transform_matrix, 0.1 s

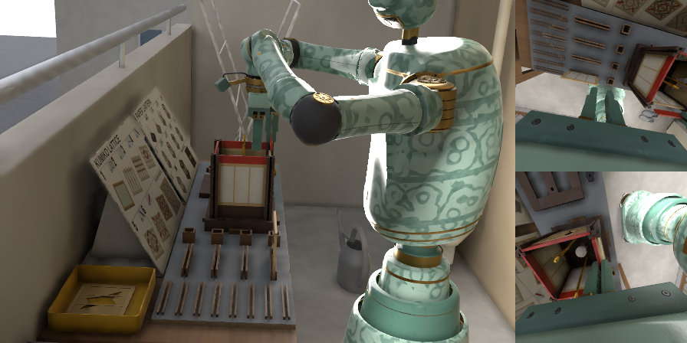R 409 -51 1003, 0 6 -100, -100 -4 0, 4. L 438 184 1047, 1 0 -100, 4 -100 0, 16. Base. Camera 397 1537 1415, 3 -95 -31, -100 -4 4
right matrix: 0.042 -0.999 0.000 0.409 -0.997 -0.042 0.057 -0.051 -0.057 -0.003 -0.998 1.003; gripper: 0.004
left matrix: 0.999 0.041 0.013 0.438 0.041 -0.999 -0.003 0.184 0.013 0.004 -1.000 1.047; gripper: 0.016
base: 0.000 0.000 0.000

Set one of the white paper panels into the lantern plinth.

right matrix: 0.045 -0.999 -0.002 0.409 -0.997 -0.045 0.060 -0.051 -0.060 -0.001 -0.998 0.998; gripper: 0.000
left matrix: 0.999 0.041 0.012 0.439 0.041 -0.999 -0.003 0.184 0.012 0.004 -1.000 1.047
